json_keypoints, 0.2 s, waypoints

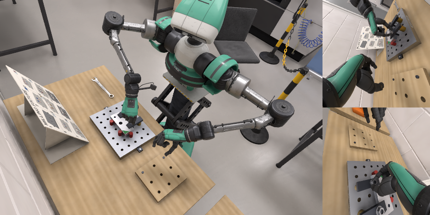R 432 49 89, -4 -2 -100, 64 76 -4, 4, tips 14 33 124, 16 59 125, 6 44 64, -10 42 57, -22 41 51. L 451 278 149, 57 2 -82, -35 91 -22, 32, tips 15 -14 124, 15 -79 125, 6 -44 74, -10 -40 66, -21 -39 60. Base. Camera 850 564 970, -51 -43 -75, -75 64 14
{"right": {"points": [436.2, 51.0, 209.2, 423.9, 40.0, 89.8, 439.3, 58.3, 88.9], "thumb": [14.2, 32.8, 124.2], "index": [16.2, 59.3, 124.7], "middle": [6.5, 44.1, 64.0], "ring": [-9.7, 41.9, 56.7], "little": [-21.5, 41.3, 51.5]}, "left": {"points": [383.0, 275.7, 248.0, 442.2, 301.9, 143.6, 460.7, 254.2, 155.3], "thumb": [14.6, -13.9, 124.3], "index": [15.0, -78.9, 125.0], "middle": [6.4, -43.8, 74.3], "ring": [-9.8, -39.9, 66.1], "little": [-21.0, -38.7, 60.0]}, "base": [0.0, 0.0, 0.000]}

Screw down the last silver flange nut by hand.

{"right": {"points": [438.5, 51.1, 208.1, 425.2, 44.8, 88.6, 443.1, 53.7, 87.8], "thumb": [18.4, 53.0, 116.9], "index": [18.7, 42.4, 118.0], "middle": [6.5, 44.5, 63.6], "ring": [-9.7, 42.4, 56.0], "little": [-21.2, 41.2, 51.4]}, "left": {"points": [383.6, 275.7, 248.7, 442.8, 301.9, 144.3, 461.1, 254.5, 155.9], "thumb": [14.7, -14.7, 124.3], "index": [15.1, -79.4, 124.9], "middle": [6.4, -43.8, 74.4], "ring": [-9.9, -40.0, 65.9], "little": [-20.7, -38.6, 59.9]}, "base": [0.1, 0.0, 0.000]}
